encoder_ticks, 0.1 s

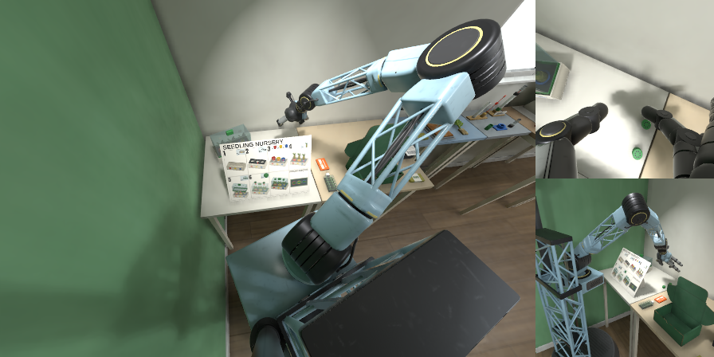R joints 77 47 59 113 114 -18 -72, 719 -315 173, 56 4 -83, 7 -100 1, 51, tips 0 -38 175, 30 124 157, 0 36 178, -30 124 157. Torso joints 503. Base. Camera 4 170 844, 51 -26 -82, -46 -89 0
2921,2588,2720,3336,3340,1838,1229,51,0,-38,175,30,124,157,0,36,178,-30,124,157,503,0,0,2048

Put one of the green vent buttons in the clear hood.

2949,2642,2706,3314,3323,1847,1177,52,0,-39,175,30,124,157,0,37,178,-30,124,158,504,0,0,2048
